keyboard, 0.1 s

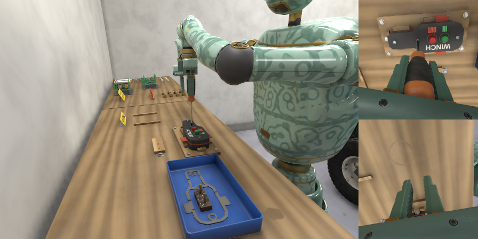R 22 227 1005, 1 100 0, 98 -1 21, 18. L 37 177 755, -1 100 0, -9 0 -100, 29. Base. Camera 375, -2 35 93, 100 5 0

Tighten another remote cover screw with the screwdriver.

L> e13 x29
